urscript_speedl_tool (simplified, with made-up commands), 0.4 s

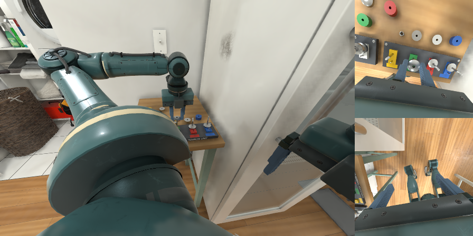R 205 211 72, 0 100 0, 43 0 -90, 110. L -1 287 402, -1 99 11, 99 0 14, 31. Base. Head 65 36. Camera 378, 0 59 81, 100 0 0

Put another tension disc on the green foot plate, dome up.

right: speedl(in_tool([0.000, 0.000, 0.000, 0.00, 0.00, 0.00]), a=5)
right: rq_move(0)
left: speedl(in_tool([0.000, 0.000, 0.010, 0.00, 0.00, 0.00]), a=5)
left: rq_move(202)
set_base([0.000, 0.000, 0.000])
set_head([0.00, 0.00])
